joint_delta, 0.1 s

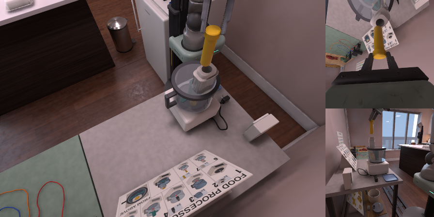R joints 39 0 7 80 -6 62 10, 471 -294 490, 47 -40 -79, 65 76 0, 38. Torso joints 416. Base. Camera 736 -564 747, -45 19 -87, 48 88 -6

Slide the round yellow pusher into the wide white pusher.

R492494506524492486511491 B500500500
